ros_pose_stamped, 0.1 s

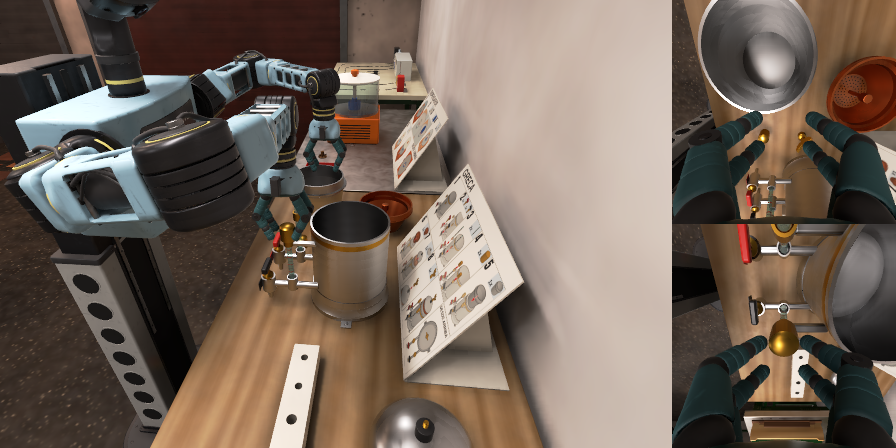R 326 -50 225, 0 -12 -99, 100 0 0, 33, tips 18 -25 131, 19 24 131, -19 24 131, -19 -24 131. L 363 321 201, 0 0 -100, 100 -1 0, 44, tips 19 30 131, 19 -30 131, -19 -30 131, -19 30 131. Base. Camera 492 -646 634, -9 83 -55, 100 10 -2
right_pose: {position: {x: 0.3264, y: -0.0503, z: 0.2247}, orientation: {x: 0.705, y: 0.707, z: -0.042, w: 0.043}}
right_gripper: {position: 0.0330}
right_thumb: {thumb_x: 0.0184, thumb_y: -0.0248, thumb_z: 0.1314}
right_index: {index_x: 0.0186, index_y: 0.0245, index_z: 0.1312}
right_middle: {middle_x: -0.0186, middle_y: 0.0245, middle_z: 0.1310}
right_ring: {ring_x: -0.0186, ring_y: -0.0243, ring_z: 0.1311}
left_pose: {position: {x: 0.3628, y: 0.3212, z: 0.2007}, orientation: {x: 0.710, y: 0.704, z: 0.000, w: 0.003}}
left_gripper: {position: 0.0438}
left_thumb: {thumb_x: 0.0186, thumb_y: 0.0301, thumb_z: 0.1311}
left_index: {index_x: 0.0186, index_y: -0.0299, index_z: 0.1311}
left_middle: {middle_x: -0.0186, middle_y: -0.0299, middle_z: 0.1311}
left_ring: {ring_x: -0.0186, ring_y: 0.0300, ring_z: 0.1310}
base: {forward: 0.0000, left: 0.0000, turn_left: 0.000}

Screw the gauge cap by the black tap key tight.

right_pose: {position: {x: 0.3367, y: -0.0476, z: 0.2249}, orientation: {x: 0.462, y: 0.885, z: -0.028, w: 0.053}}
right_gripper: {position: 0.0331}
right_index: {index_x: 0.0186, index_y: 0.0246, index_z: 0.1312}
right_middle: {middle_x: -0.0186, middle_y: 0.0239, middle_z: 0.1311}
right_ring: {ring_x: -0.0186, ring_y: -0.0239, ring_z: 0.1313}
left_pose: {position: {x: 0.3629, y: 0.3213, z: 0.2006}, orientation: {x: 0.710, y: 0.704, z: 0.000, w: 0.003}}
left_gripper: {position: 0.0437}
left_thumb: {thumb_x: 0.0186, thumb_y: 0.0301, thumb_z: 0.1315}
left_index: {index_x: 0.0186, index_y: -0.0299, index_z: 0.1315}
left_middle: {middle_x: -0.0186, middle_y: -0.0299, middle_z: 0.1314}
left_ring: {ring_x: -0.0186, ring_y: 0.0300, ring_z: 0.1314}
